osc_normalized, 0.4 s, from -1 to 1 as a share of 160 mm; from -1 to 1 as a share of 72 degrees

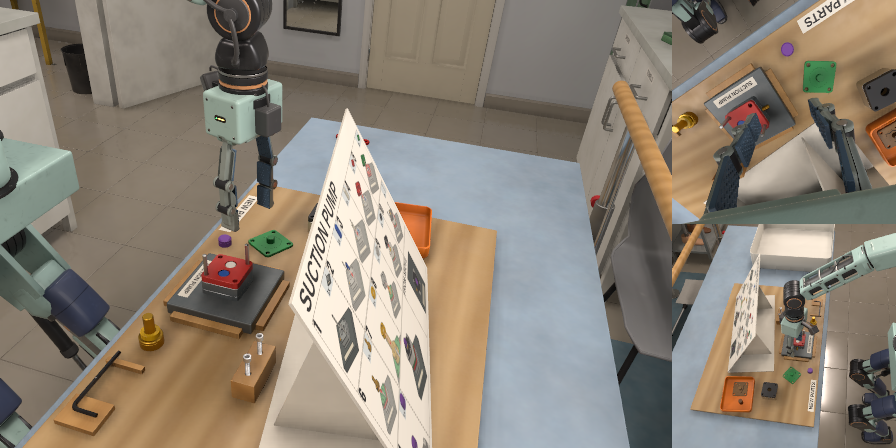R 482 67 135, 0 1 -100, 28 96 1, 68. Base. Camera 778 -587 569, -20 82 -54, 96 27 6

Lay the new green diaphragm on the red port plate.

[0.017, 0.374, -0.291, 0.000, 0.003, -0.185, 0.01, 0.000, 0.000, 0.000]
